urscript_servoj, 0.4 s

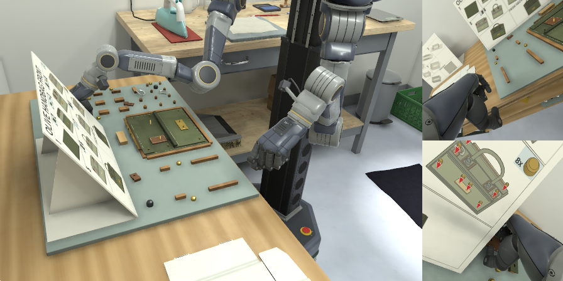R joints -21 47 52 72 -32 -64 -7, 635 -308 13, 2 -1 -100, 92 -40 2, 17, tips 17 24 107, 17 68 108, 6 44 65, -10 41 59, -21 40 53. L joints 42 16 -19 120 27 -102 -24, 421 274 77, 0 0 -100, -97 26 0, 23, tips 17 -21 106, 17 -73 108, 6 -44 74, -10 -40 66, -21 -39 60. Torso joints 553. Base. Camera 1055 698 640, -60 -59 -55, -72 69 4
servoj([-0.3590, 0.8203, 0.9127, 1.2508, -0.5618, -1.1153, -0.1136]) # right
rq_move(209) # right
set_thumb([0.017, 0.024, 0.107]) # right
set_index([0.017, 0.068, 0.108]) # right
set_middle([0.006, 0.044, 0.065]) # right
set_ring([-0.010, 0.041, 0.059]) # right
set_little([-0.021, 0.040, 0.053]) # right
servoj([0.7271, 0.2718, -0.3270, 2.0960, 0.4688, -1.7741, -0.4191]) # left
rq_move(195) # left
set_thumb([0.017, -0.021, 0.106]) # left
set_index([0.017, -0.073, 0.108]) # left
set_middle([0.006, -0.044, 0.074]) # left
set_ring([-0.010, -0.040, 0.066]) # left
set_little([-0.021, -0.039, 0.060]) # left
set_torso([0.553])
set_base([0.000, 0.000, 0.0000])

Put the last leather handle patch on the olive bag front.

servoj([-0.3483, 0.8512, 0.8970, 1.2980, -0.5655, -1.1833, -0.1437]) # right
rq_move(248) # right
set_thumb([0.017, 0.031, 0.104]) # right
set_index([0.019, 0.059, 0.104]) # right
set_middle([0.006, 0.045, 0.063]) # right
set_ring([-0.011, 0.043, 0.056]) # right
set_little([-0.021, 0.041, 0.052]) # right
servoj([0.7272, 0.2714, -0.3270, 2.0972, 0.4687, -1.7744, -0.4191]) # left
